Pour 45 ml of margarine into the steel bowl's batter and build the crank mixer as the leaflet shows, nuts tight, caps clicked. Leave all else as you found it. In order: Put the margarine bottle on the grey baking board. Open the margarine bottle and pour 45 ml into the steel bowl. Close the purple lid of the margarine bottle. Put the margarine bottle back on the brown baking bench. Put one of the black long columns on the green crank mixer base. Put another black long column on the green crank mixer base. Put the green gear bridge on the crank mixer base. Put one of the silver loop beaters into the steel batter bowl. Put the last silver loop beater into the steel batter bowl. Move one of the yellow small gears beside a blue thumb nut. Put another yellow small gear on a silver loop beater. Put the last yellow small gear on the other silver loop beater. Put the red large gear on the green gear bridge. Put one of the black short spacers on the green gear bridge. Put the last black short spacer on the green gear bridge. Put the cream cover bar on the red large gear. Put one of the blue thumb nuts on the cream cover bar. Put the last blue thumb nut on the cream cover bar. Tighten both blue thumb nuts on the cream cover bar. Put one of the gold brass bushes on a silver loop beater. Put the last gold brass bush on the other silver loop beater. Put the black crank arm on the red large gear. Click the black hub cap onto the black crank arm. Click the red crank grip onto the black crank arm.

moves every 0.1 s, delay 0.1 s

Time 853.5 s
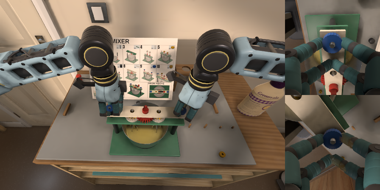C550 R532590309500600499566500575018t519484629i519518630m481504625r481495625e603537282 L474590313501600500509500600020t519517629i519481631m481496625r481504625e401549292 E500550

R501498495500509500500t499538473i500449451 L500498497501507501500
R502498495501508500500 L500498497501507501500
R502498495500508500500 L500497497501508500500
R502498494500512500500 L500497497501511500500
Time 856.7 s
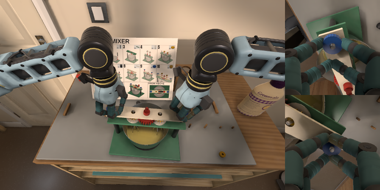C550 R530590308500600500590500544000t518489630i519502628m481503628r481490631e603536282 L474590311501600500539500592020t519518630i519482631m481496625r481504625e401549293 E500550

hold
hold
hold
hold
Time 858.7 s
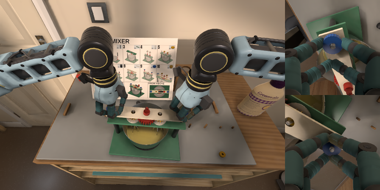C550 R530590308500600500590500544000t518489630i519502628m481503628r481489631e603536282 L474590311501600500539500592020t519518630i519482631m481496625r481504625e401549293 E500550

hold
hold
hold
hold
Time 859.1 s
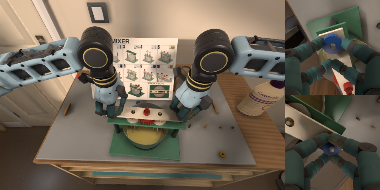C550 R530590308500600500590500544000t518489630i519502628m481503628r481489631e603536282 L474590311501600500539500592020t519518630i519482631m481496625r481504625e401549293 E500550

hold
hold
hold
hold
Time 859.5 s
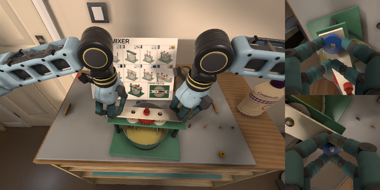C550 R530590308500600500590500544000t518489630i519502628m481503628r481489631e603536282 L474590311501600500539500592020t519518630i519482631m481496625r481504625e401549293 E500550

hold
hold
hold
hold
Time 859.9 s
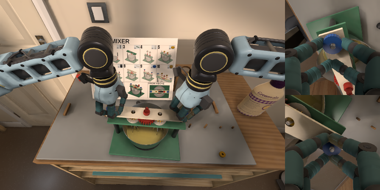C550 R530590308500600500590500544000t518489630i519502628m481503628r481489631e603536282 L474590311501600500539500592020t519518630i519482631m481496625r481504625e401549293 E500550

R500499499500500500500
hold
hold
R501500499
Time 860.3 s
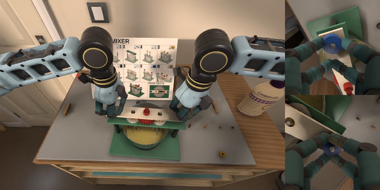C550 R530590308499600500590501544000t518489630i519503628m481503628r481489631e603536282 L474590311501600500539500592020t519518630i519482631m481496625r481504625e401549293 E500550

R500499499500500500500
Ri500505502
Lm500537462r500463461
R500500499 Lm500536462r500464461
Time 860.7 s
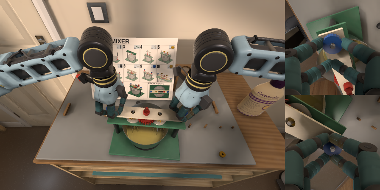C550 R530590308499600500590501543000t518489630i519503629m481504628r481489631e602536282 L474590311501600500539500592020t519518630i519482631m481496625r481504625e401549293 E500550

hold
Ri500502501m500502501r500501500
Ri500500499m500500499r500499500
Rt500497500i500502500m500502500r500497500 Lr500463462
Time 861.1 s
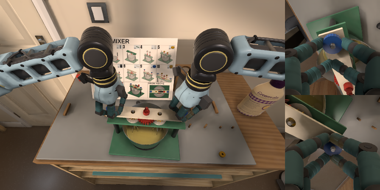C550 R530590308499600500590501543000t518489630i519503629m481504628r481489631e602536282 L474590311501600500539500592020t519518630i519482631m481496625r481504625e401549293 E500550

Rt500495500i500505500m500505500r500495500 Lm500537462
Rt500487500i500518502m500517502r500487500 Lm500536462r500464462
Rt500486501i500529502m500527503r500485500 Lm500537462r500463462
Ri500533502m500531503
